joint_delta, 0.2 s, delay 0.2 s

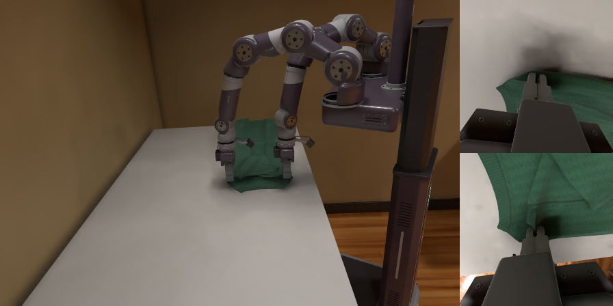R joints -60 59 27 78 0 15 30, 264 164 32, 0 1 -100, 50 -87 -1, 4. L joints 12 56 33 74 0 16 18, 452 273 31, 0 0 -100, 50 -86 0, 5. Torso joints 828. Base. Camera -253 1242 657, 53 -74 -40, -83 -55 -8

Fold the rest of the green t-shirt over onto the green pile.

R506459505533501504493498 L492463500525499512509499
